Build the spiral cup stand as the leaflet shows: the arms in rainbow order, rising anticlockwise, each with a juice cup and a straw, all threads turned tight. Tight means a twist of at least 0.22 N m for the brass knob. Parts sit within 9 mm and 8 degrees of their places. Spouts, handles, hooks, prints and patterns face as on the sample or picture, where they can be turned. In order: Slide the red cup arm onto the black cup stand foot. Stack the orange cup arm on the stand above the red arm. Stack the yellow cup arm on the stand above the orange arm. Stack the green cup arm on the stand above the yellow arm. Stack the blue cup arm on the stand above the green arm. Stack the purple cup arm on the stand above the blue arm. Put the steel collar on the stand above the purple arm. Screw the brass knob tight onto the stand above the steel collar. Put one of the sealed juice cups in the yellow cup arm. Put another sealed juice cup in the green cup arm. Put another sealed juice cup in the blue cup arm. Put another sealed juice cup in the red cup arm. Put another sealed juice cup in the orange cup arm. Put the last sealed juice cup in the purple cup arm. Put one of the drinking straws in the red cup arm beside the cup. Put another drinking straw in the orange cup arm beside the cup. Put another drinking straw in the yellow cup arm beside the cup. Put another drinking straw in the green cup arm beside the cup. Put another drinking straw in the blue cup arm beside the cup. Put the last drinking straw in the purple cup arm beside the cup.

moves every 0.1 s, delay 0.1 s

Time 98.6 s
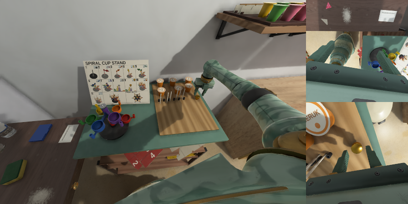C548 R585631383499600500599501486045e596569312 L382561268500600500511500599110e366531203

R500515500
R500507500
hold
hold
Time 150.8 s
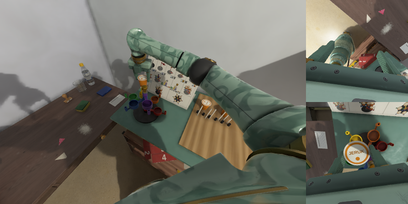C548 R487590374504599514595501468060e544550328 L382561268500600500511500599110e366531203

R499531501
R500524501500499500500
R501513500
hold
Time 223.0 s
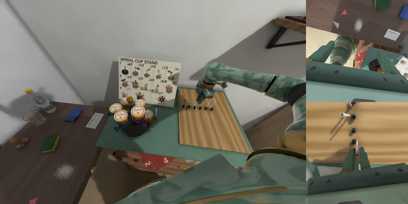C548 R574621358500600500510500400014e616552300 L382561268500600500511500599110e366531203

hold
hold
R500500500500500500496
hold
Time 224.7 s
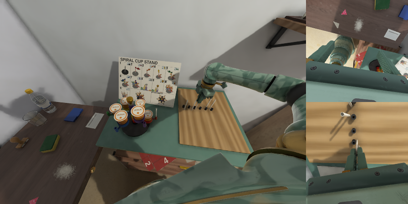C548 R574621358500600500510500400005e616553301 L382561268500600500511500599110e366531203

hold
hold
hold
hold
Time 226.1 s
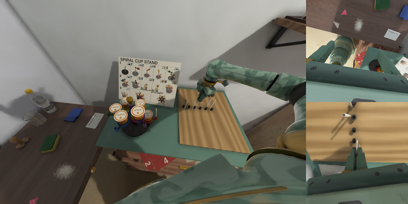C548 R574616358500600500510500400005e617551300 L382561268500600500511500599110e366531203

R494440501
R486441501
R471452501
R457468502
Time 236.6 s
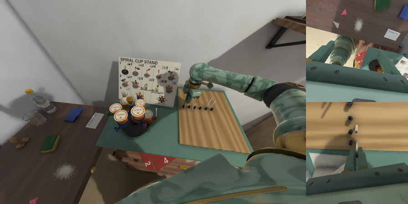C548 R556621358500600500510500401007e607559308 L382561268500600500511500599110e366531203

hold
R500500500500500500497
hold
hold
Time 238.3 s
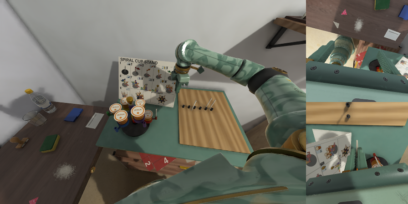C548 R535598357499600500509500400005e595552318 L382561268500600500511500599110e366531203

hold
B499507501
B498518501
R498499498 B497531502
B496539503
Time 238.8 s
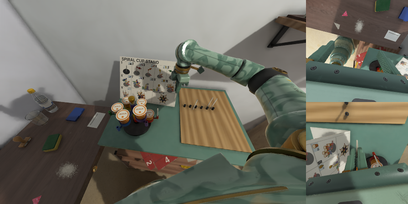C548 R535598357499600500509500400005e594552317 L382560268499600500511500599110e365531202

B495541504
B495538503
B496531502
B498519501
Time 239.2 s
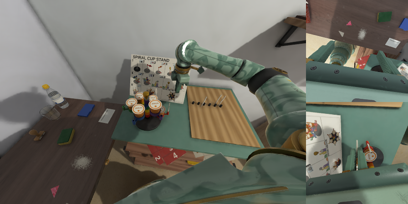C548 R536598357499600500509500400005e596552318 L382561268500600500511500599110e367531203

hold
hold
hold
hold
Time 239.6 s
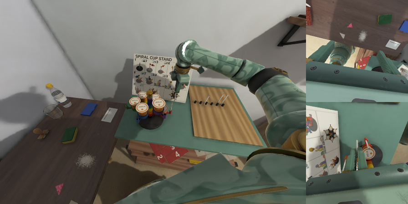C548 R535598357499600500509500400005e595552318 L382561268500600500511500599110e365531202

hold
hold
hold
hold
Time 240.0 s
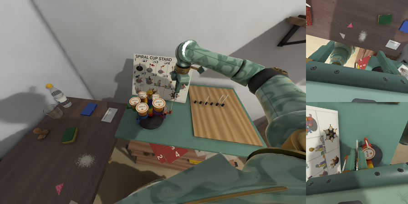C548 R535598357499600500509500400005e596552318 L382561268500600500511500599110e366531203

hold
hold
R494490501
R486480503
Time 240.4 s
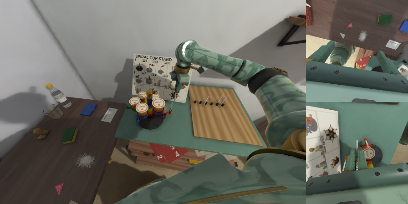C548 R535598357499600500509500400005e596552318 L382561268500600500511500599110e366531203

R469474508
R452475511
R442478514
R439482514
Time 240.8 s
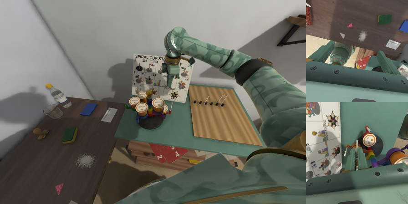C548 R520588361499600499509500400005e584548324 L382561268500600500511500599110e366531203

R439485514500500501500
R440489514500501501500
R443495514
R447502513
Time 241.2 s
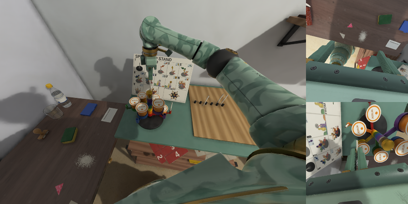C548 R495582367499600498509498400005e558542330 L382561268500600500511500599110e366531203

R458514510
R470525507
R484528504
R494525502
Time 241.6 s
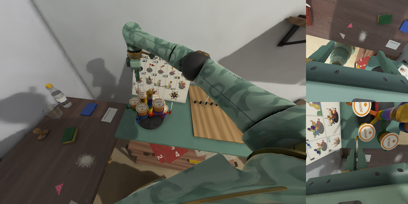C548 R479589371499600498508498400005e536543327 L382561268500600500511500599110e366531203

R499515501
hold
R500500500500500500500
hold
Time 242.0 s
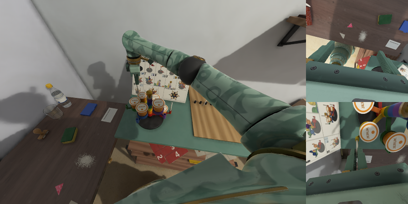C548 R478594372498600499509499400005e534546326 L382561268500600500511500599110e366531203

hold
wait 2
R501499500
R502499500
hold
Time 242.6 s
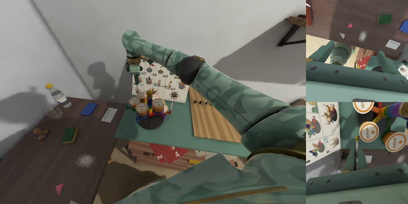C548 R478594372499600498508498400005e534546326 L382561268500600500511500599110e366531203

hold
R500500499
hold
R500501499
R500503499
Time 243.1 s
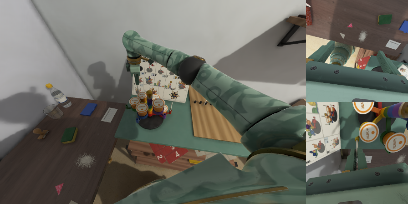C548 R479594372499600498508498400005e534546326 L382561268500600500511500599110e366531203

R500504499
R500504499
R499504499
R500505500
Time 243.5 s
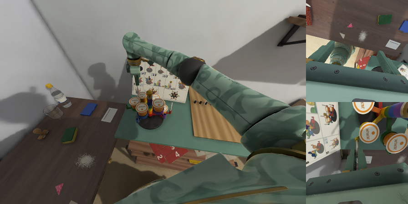C548 R478596371499600498508499400005e534547326 L382561268500600500511500599110e366531203

R500505500
R501505500
R500504500
R500504500
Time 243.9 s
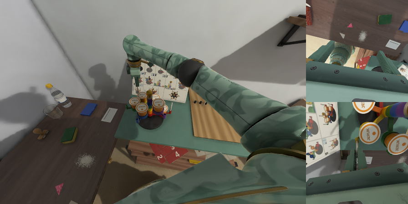C548 R478598372499600498508498400005e534548326 L382561268500600500511500599110e366531203

R500504499
R501505499
R501505500
R500505500
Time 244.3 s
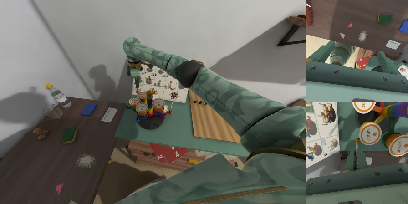C548 R478600371499600498508498400005e534549326 L382561268500600500511500599110e366531203

R500503499
hold
R501500500
hold
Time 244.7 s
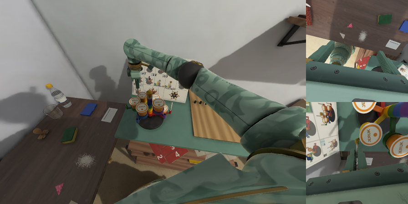C548 R478602371499600498508498400005e534550325 L382561268500600500511500599110e366531203

hold
R500500499500500500512
hold
hold
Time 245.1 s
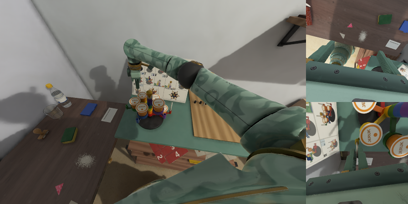C548 R478602371499600498508498400017e534550325 L382561268500600500511500599110e366531203

R500499500
hold
hold
hold
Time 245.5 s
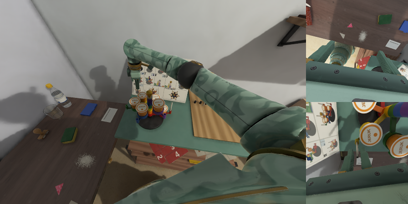C548 R478602372499600498508498400017e534550325 L382561268500600500511500599110e366531203

hold
R501487500
R504476499
R521472499
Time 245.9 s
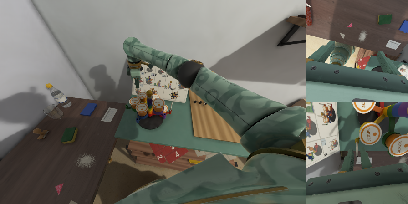C548 R478598372499600498508499400017e534549325 L382561268500600500511500599110e366531203

R540476498500502500500
R556487499500503500500
R564499498500503500500
R566507497499503500500
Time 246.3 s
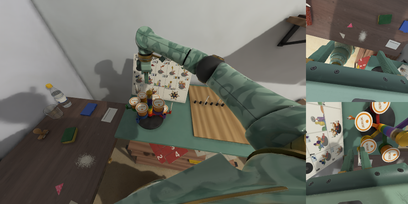C548 R496591371498600500506500400017e550547329 L382561268500600500511500599110e366531203

R565509497499503500500
R565510497499502499500
R566510497499502499500
R566510497499503499500
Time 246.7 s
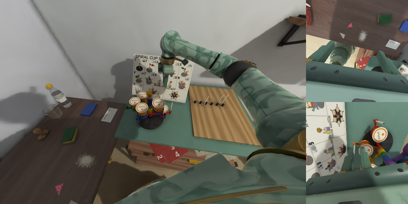C548 R522594370499600500502500400017e576550326 L382561268500600500511500599110e366531203

R566510497500503500500
R565509498500503500500
R565509498500503499503
R564509498500503499500
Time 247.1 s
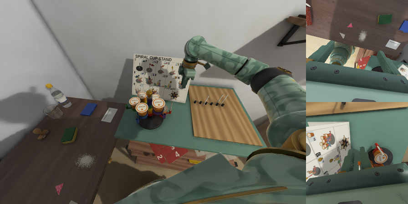C548 R550598369498600500498500400017e597552317 L382561268500600500511500599110e366531203

R564509497500503499500
R562510497
R558512498500502500500
R552514498500502500500
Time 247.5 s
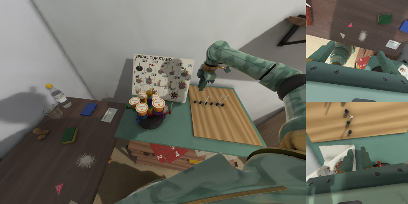C548 R576603367499600500495500400020e611550306 L382561268500600500511500599110e366531203

R544517498500502499500
R529519499
R515519499500501500500
R506513499
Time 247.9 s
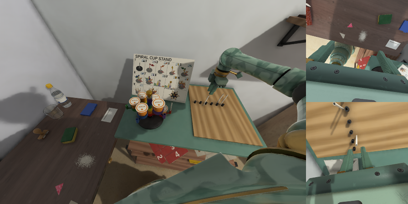C548 R592610367499600500492500400020e617550300 L382561268500600500511500599110e366531203

hold
hold
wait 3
R499499500
R498499500
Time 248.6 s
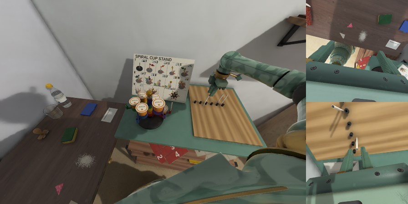C548 R592612367499600500492500400020e618550299 L382561268500600500511500599110e366531203

hold
hold
hold
R501508500
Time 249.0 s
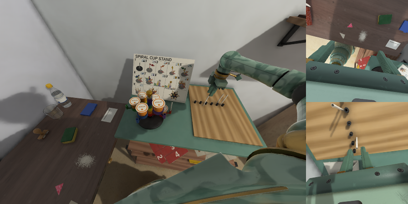C548 R592612367499600500492500400020e617550300 L382561268500600500511500599110e366531203

R501517500501500499500
R501521500
R500518500
R500511499
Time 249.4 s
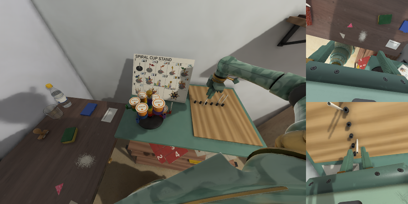C548 R592619367500600500492500400020e617552300 L382561268500600500511500599110e366531203

R500504499
hold
R500499500500500501487
hold
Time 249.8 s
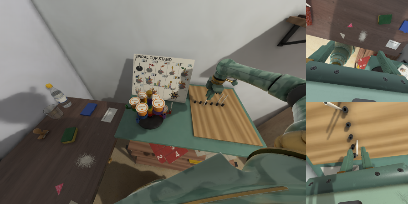C548 R592621367500600500492500400020e616553300 L382561268500600500511500599110e366531203

hold
hold
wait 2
R500489500
R498477500
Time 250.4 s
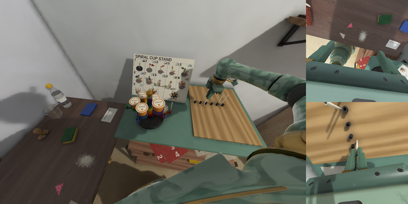C548 R592621367499600500492500400005e617553300 L382561268500600500511500599110e366531203

R485466502
R470462504
R455466505
R446473505
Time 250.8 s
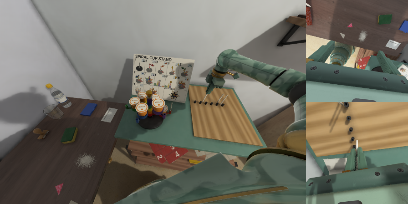C548 R586608368499600501492501400005e615551302 L382561268500600500511500599110e366531203

R442479504
R441482502
R440483500
R440483498
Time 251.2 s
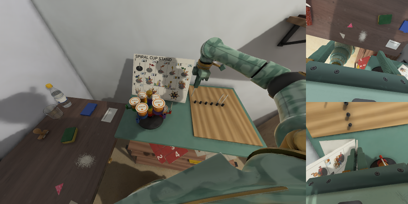C548 R563599370500600501492500400005e605551311 L382561268500600500511500599110e366531203

R440483496
R440483494
R441482491
R441482489
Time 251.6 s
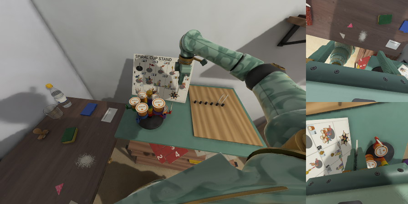C548 R541593369500600500492500400005e591549321 L382561268500600500511500599110e366531203

R442483487
R442483485
R443482483500500500500
R443482481
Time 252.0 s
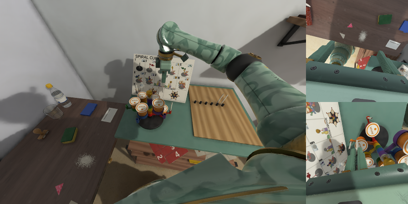C548 R513585364500600500492500400005e574544328 L382561268500600500511500599110e366531203

R444483478
R446484477
R447485475
R449489474
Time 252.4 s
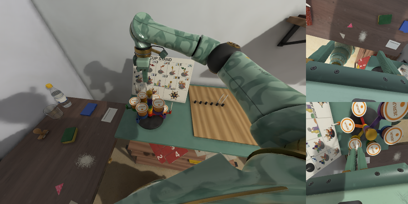C548 R489578355500600500492500400005e555537330 L382561268500600500511500599110e366531203

R454497475e459498494
R460506477
R470518482
R481525488
